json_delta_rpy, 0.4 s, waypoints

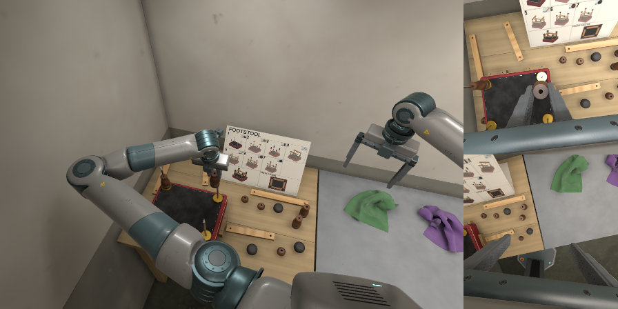R 603 31 516, 0 0 -100, 0 -100 0, 128. L 416 507 332, 24 9 -97, 37 -93 0, 31. Base. Camera -55 121 1176, 54 35 -76, 57 -82 3

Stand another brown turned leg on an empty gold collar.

{"right": {"position": {"x": 0.1, "y": 0.1, "z": -0.1}}, "left": {"position": {"x": 28.5, "y": 9.9, "z": -0.1}, "rotation": {"roll": 0.0, "pitch": -0.1, "yaw": 0.0}, "grip": 0.00}, "base": {"forward": 0.2, "left": -0.1, "turn_left": 0.0}}
